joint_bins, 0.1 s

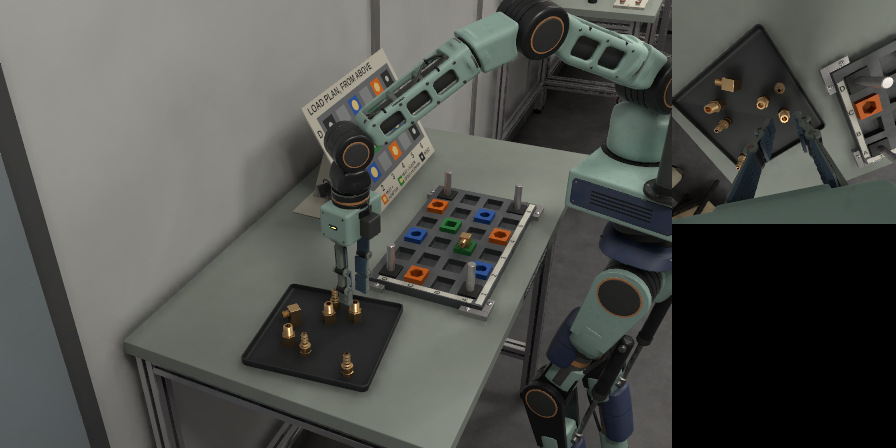R joints -72 58 -10 64 9 59 59, 282 584 80, 0 -1 -100, 5 -100 1, 34. Torso joints 433. Base. Camera -430 1372 871, 59 -62 -53, -74 -67 -4

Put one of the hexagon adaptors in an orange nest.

128 129 128 128 128 127 128 64 128 128 128 128
